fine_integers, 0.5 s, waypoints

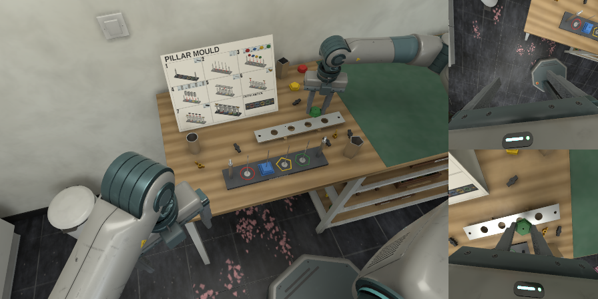R 568 -304 103, 0 -1 -100, -72 -69 1, 42. L 402 358 330, 0 0 -100, 0 -100 0, 128. Base. Camera 206 358 897, 46 -31 -83, -61 -79 -5
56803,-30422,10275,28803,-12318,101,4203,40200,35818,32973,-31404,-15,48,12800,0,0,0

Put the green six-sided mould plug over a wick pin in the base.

47558,-15948,16386,27912,-14240,-1,3204,40219,35921,32952,-31416,-16,49,12800,-1,13,-2
